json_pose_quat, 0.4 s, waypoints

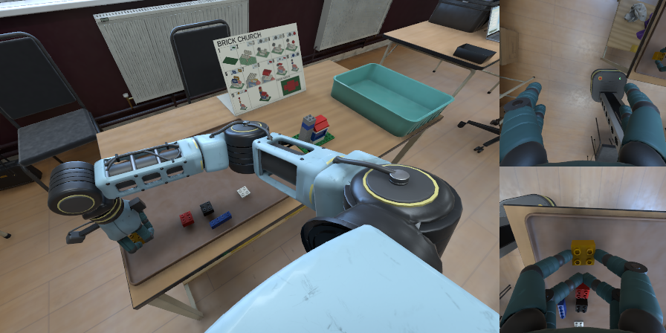R 437 1 58, -1 -9 -100, 99 -16 0, 25, tips 19 -20 130, 19 22 131, -19 5 126, -19 -6 126. L 397 340 314, 0 0 -100, 0 -100 0, 112, tips 19 66 131, 19 -66 131, -19 -66 131, -19 66 131. Head -44 50. Camera 109 -52 556, 46 -45 -77, -70 -72 0
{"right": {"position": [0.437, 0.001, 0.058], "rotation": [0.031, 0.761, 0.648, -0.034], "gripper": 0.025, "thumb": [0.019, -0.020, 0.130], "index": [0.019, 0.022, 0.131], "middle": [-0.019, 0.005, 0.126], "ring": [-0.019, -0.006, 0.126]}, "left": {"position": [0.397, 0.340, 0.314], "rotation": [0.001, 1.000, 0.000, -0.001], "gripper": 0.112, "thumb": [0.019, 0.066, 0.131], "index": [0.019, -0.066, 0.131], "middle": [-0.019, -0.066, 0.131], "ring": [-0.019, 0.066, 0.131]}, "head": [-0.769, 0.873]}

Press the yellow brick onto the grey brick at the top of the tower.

{"right": {"position": [0.437, 0.002, 0.061], "rotation": [0.031, 0.761, 0.648, -0.035], "gripper": 0.011, "thumb": [0.019, -0.008, 0.127], "index": [0.019, 0.002, 0.124], "middle": [-0.019, 0.004, 0.125], "ring": [-0.019, -0.004, 0.125]}}
